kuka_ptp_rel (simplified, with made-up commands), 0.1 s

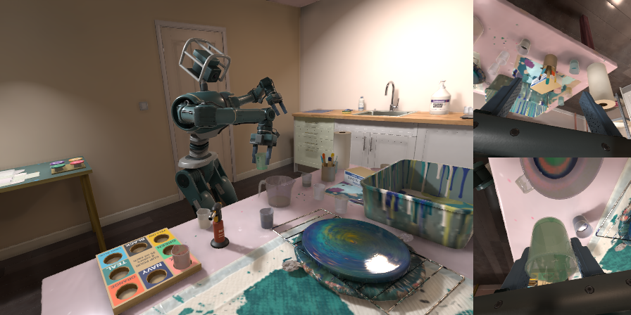R joints 92 47 -97 108 -96 104 -17, 423 -260 228, -7 -33 -94, 98 -21 0, 55. L joints 111 73 -85 131 90 -83 46, 408 246 389, 49 -13 -86, 26 97 0, 87. Torso joints 421. Base. Camera 742 -1252 539, -39 88 -26, 92 38 -7

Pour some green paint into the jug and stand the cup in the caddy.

R: PTP_REL {A1 -0.31, A2 3.42, A3 0.38, A4 0.45, A5 1.16, A6 0.42, A7 4.11}
R: GRIP(48.3)
L: PTP_REL {A1 0.02, A2 -0.04, A3 0.01, A4 0.02, A5 0.00, A6 -0.03, A7 0.06}
